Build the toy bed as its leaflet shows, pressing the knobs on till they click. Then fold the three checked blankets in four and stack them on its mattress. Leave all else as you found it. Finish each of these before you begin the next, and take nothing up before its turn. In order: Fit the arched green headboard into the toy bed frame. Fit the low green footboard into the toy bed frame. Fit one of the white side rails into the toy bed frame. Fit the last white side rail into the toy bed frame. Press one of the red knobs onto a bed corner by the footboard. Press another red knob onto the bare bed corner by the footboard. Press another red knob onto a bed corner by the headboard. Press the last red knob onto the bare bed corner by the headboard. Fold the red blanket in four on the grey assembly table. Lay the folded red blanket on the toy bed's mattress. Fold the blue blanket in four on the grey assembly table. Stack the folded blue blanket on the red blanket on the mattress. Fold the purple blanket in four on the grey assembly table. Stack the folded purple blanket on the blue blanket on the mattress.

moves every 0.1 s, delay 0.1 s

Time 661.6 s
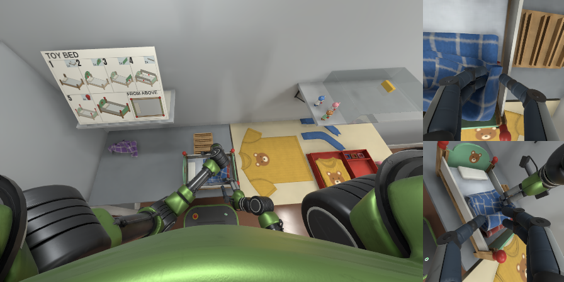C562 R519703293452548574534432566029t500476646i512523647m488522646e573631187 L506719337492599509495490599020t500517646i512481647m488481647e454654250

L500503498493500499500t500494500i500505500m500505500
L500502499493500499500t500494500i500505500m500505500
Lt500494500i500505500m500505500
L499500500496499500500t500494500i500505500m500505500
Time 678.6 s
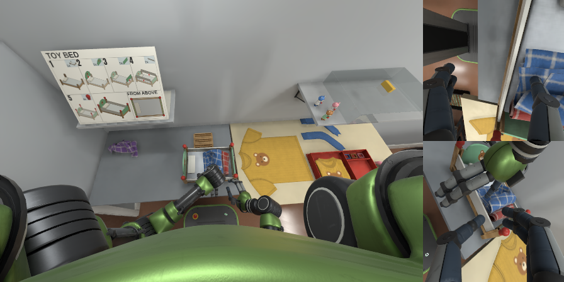C562 R527702291452548574534432565029t500476646i512523647m488522646e544629184 L505721299501598482493518598126t500575646i512426647m488427647e440654236

hold
hold
Lt500501499
L500499500
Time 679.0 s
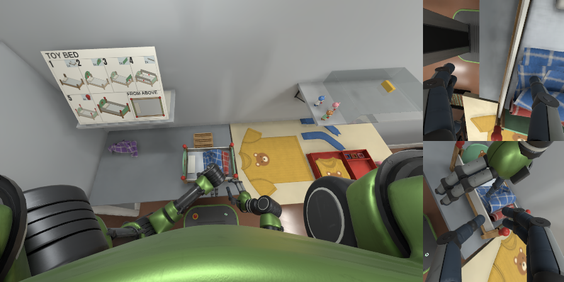C562 R527702291452548574534432565029t500476646i512523647m488522646e544629184 L505718299501598481494519598126t500574646i512426647m488427647e440654236

hold
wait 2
Rt500496500i500504500m500504500 L500499500
Rt500487500i500513500m500513500 L500499500501500500500
Rt500479500i500521500m500521500
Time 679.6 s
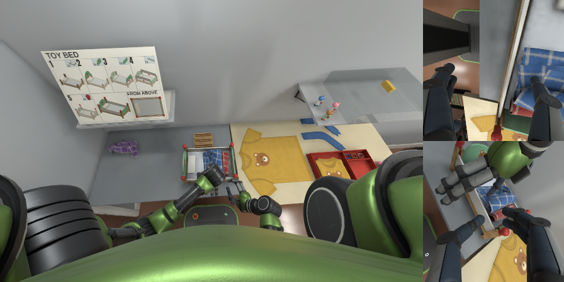C562 R527702291452548574534432565032t500475646i512524647m488524646e544629184 L505718299501598481494519598126t500575645i512426647m488427647e440654236

Rt500474500i500526500m500526500
Rt500473500i500528500m500528500
Rt500472500i500528500m500528500
Rt500476499i500525499m500525499
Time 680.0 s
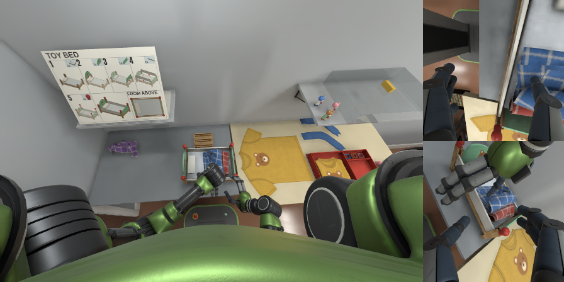C562 R527702291452548574534432565091t500445646i512553647m488553647e544629184 L505718299501598482494518598126t500575645i512426647m488427647e440654236

Rt500484499m500516499
hold
hold
R499498503500500499500 L498499500
R498496507500500497500 L497499500
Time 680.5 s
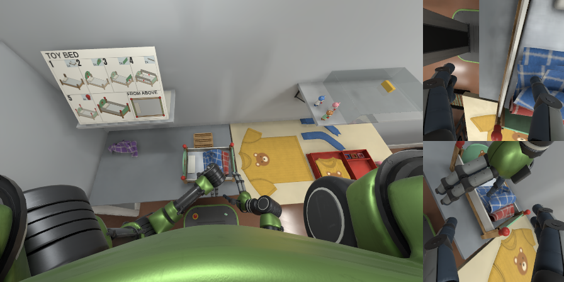C562 R527702291452548574534432565126t500425645i512574646m488574646e544629184 L505718299501598482494518598126t500575645i512426647m488427647e440654236

R496492513500501495500 L495498499501500500500
R494489518500501494500 L493498499
R492487523500501493500 L491497498502500500500
R491486527499501493500 L490496499502500500500
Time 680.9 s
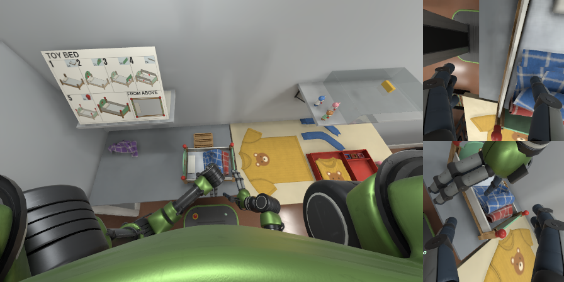C562 R526701294455550574531431566126t500425645i512574646m488574646e556630184 L504717299501598482494518598126t500575645i512426647m488427647e439654235

R492487530499502494500 L489496499502501500500
R493489532498502494500 L489496498502501500500
R496491533498502495500 L488496498502501500500
R497493534498501496500 L489496498503500500500
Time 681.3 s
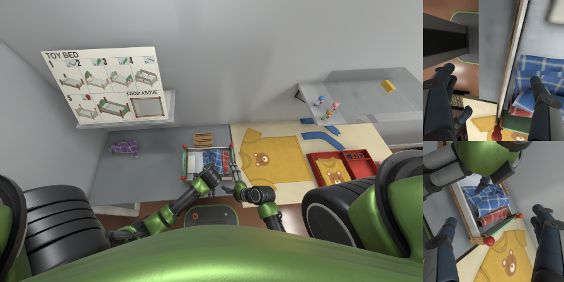C562 R523697303459554574528430566126t500425645i512574646m488574646e568635191 L500716299501599484494516599126t500575645i512426647m488427647e436654233

R499495534497501496500 L489496498
R499496534497502496500 L489497498503500501500
R499495534497502496500 L489496499
R498495534497502496500 L488497498503500501500
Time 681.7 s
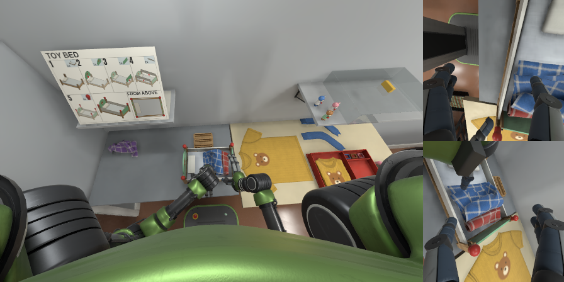C562 R523695313463557573525431568126t500425645i512574646m488574646e567642201 L497715298501599487494513599126t500575645i512426647m488427647e434653230

R498496534496501497500 L488498498503500500500
R496498534495500497500 L488499498504500500500
R495500534494500497500 L488500499505500500500
R493501534493500497500 L489502499506500500500
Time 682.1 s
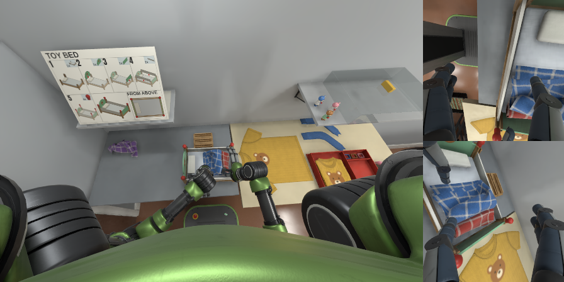C562 R522694323466562571524433570126t500425645i512574646m488574646e564647212 L494714298500600490494510599126t500575645i512426647m488427647e431653227

R492501533493500497500 L492502501507500500500
R492501533493500497500 L496503502507500500500
R492501533493500497500 L501503503506500501500
R492502533492500497500 L505503504
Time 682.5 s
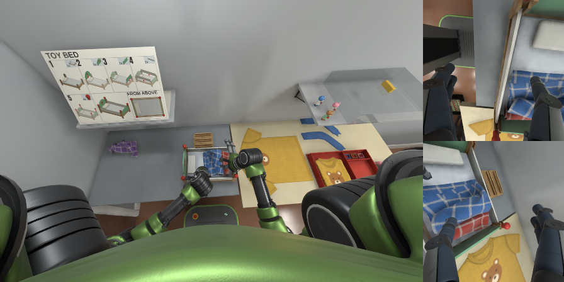C562 R520695334468567566522437575126t500425645i512574646m488574646e561652226 L491715298500600497494503600126t500575645i512426647m488427647e428652225

R492502533492500497500 L508502505503500500500
R492502533492500497500 L509502506503500500500
R489502532492500497500 L509502506503500500500
R486503529491500498500 L509502505503500500500
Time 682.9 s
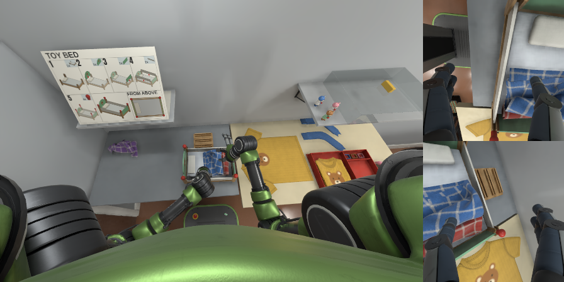C562 R512701344470574561520443580126t500425645i512574646m488574646e552660241 L487721301500600501494499600126t500575645i512426647m488427647e423657227

R480505523490500498500 L509502505503500500500
R475507516489500498500 L510502505503500500500
R471509510489500498500 L510502505
R469509507489500499500 L510502505502500500500
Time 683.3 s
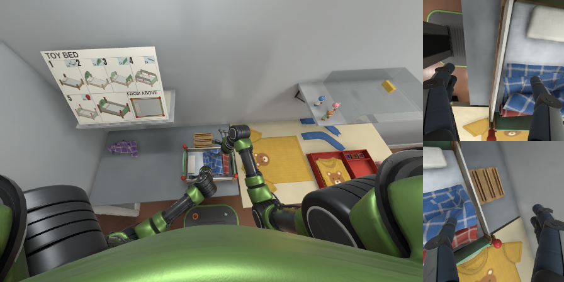C562 R507703352472580553519451585126t500425645i512574646m488574646e549660255 L490722302500600504494496600126t500575645i512426647m488427647e424658229

R468510506489500499500 L509503505502500500500
R468510505489500499500 L509503505
R469512505489499499500 L509504506
R471514504490499499500 L509504506
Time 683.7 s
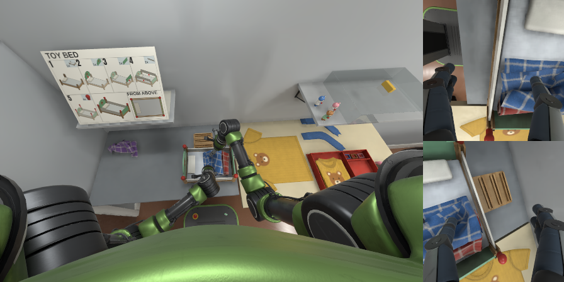C562 R498707355473586543518461590126t500425645i512574646m488574646e544658265 L493723304500600506494494600126t500575645i512426647m488427647e426658231

R477519503492500500500 L508505506
R484524502495500500500 L508504505
R491526500497500500500 L508504505
R496525499 L507503504
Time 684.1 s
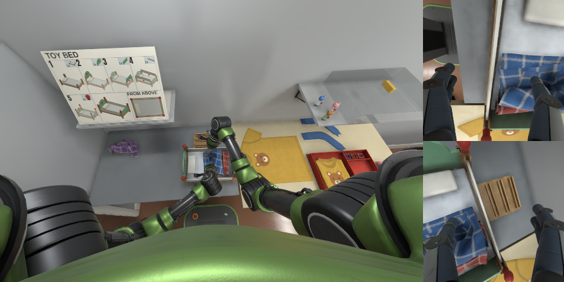C562 R490712356474590534518469594126t500425645i512574646m488574646e540656273 L495725306500600506494494600126t500575645i512426647m488427647e429659232

R499520499 L506503503
R500516499 L504503502
R500515499 L502505501
R500515499 L501507500
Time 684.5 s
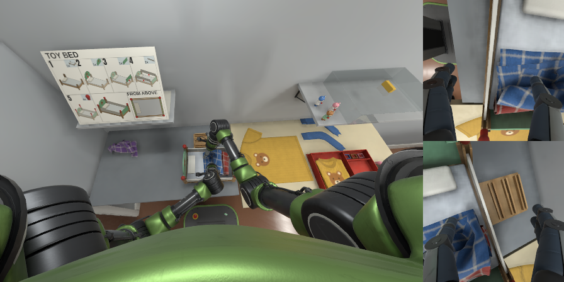C562 R489719356474591533517471594126t500425645i512574646m488574646e539655274 L497726308500600506494494600126t500575645i512426647m488427647e431659234

R500515499 L500508500
R500514499 L500508499
R500512499 L500508499
R500510499 L500508499
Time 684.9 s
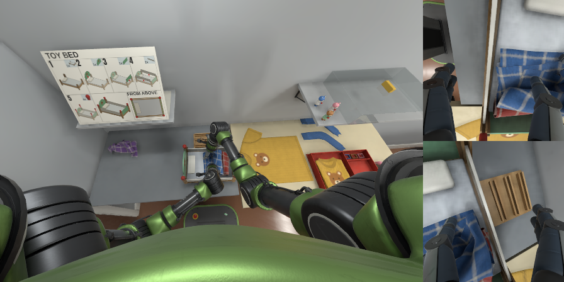C562 R489724356474591533517471594126t500425645i512574646m488574646e539655275 L497728308500600506494494600126t500575645i512426647m488427647e432659234

R500507499 L500507499
R500505499 L500507499
R500505499
L500503500
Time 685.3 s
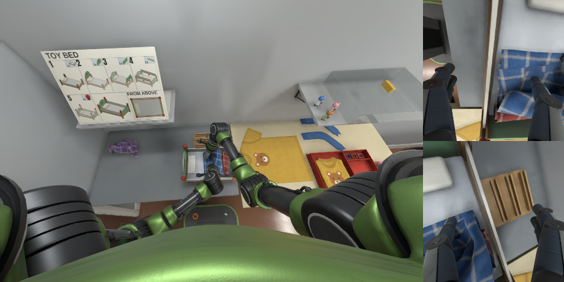C562 R488726356473591533517471594126t500425645i512574646m488574646e539655276 L497730308500600506494494600126t500576645i512426647m488427647e432659235

L500502500
Lt500499501
hold
L500501499t500498501
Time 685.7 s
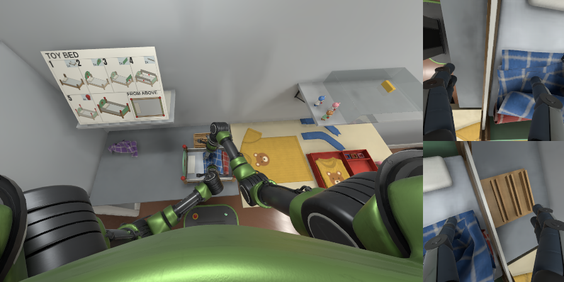C562 R494721356473591531517472595126t500425645i512574646m488574646e544649276 L503726308500600507494493600126t500576645i512426647m488427647e438654234

hold
hold
hold
L499502498
L499502496t500498501
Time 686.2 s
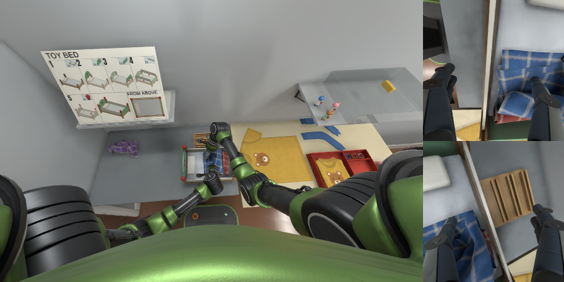C562 R494721356473591531517472595126t500425645i512574646m488574646e544649276 L503726308500600507494493600126t500576645i512426647m488427647e438654234

L499502495
L498501493
L498501492t500496501
L497501491
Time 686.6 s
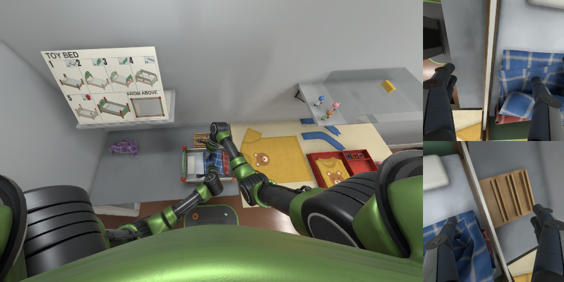C562 R494721355473591531517473595126t500425645i512574646m488574646e544649276 L503726307500600507494493600126t500577645i512426647m488427647e437654234

L497501490t500495502
Rt500500501 L497501490t500495502
L497501490
L496501490t500495502
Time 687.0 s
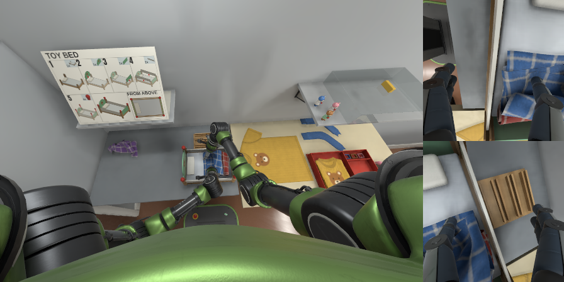C562 R488726356473591531517473595126t500425645i512574646m488574646e539655277 L497731305500600507494493600126t500576645i512426647m488427647e429659234

L496501490
L495501489t500495503
L496501489
L495501489t500494503
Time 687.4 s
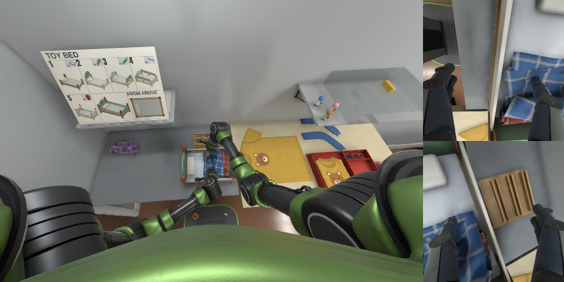C562 R488726356473591531517473595126t500425646i512574646m488574646e539655277 L496731303500600507494493600126t500576645i512426647m488427647e427659233

L495501489
L495501490
Rt500501499 L496501490t500494502
L496501491
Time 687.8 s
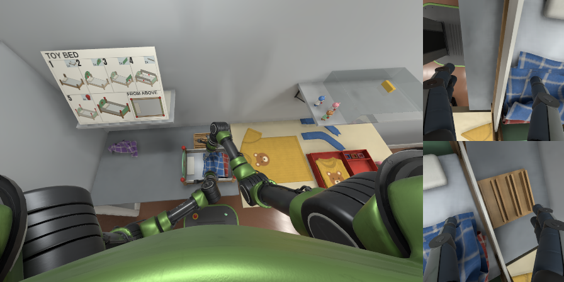C562 R488726356473591531517473595126t500424646i512574646m488574646e539655277 L495731300500600507495493600126t500576646i512426647m488427647e425658232

L496502492
L497502493t500494502
Lt500494502
Rt500502501 L498502496
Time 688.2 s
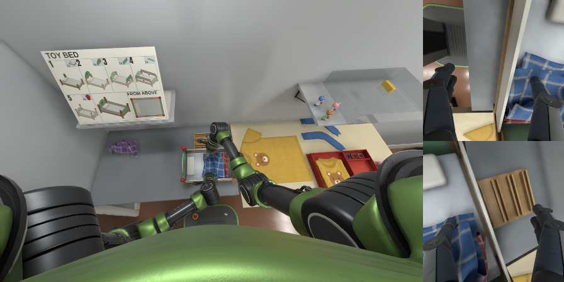C562 R488726356473591531517473595126t500424644i512574646m488574646e539655277 L494731298500600508494492600126t500575645i512426647m488427647e424658231

hold
hold
R501500499
R501496499t500502502
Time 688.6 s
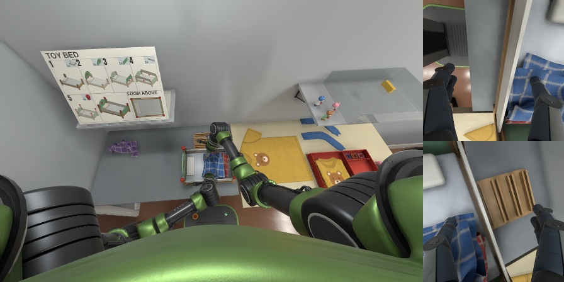C562 R494721355473591531517473595126t500424645i512574646m488574646e545649276 L499726297500600508494492600126t500575645i512426647m488427647e429652230

R500491498
R499488496
R500488491t500502501 Lt500495502
R502490486t500500499
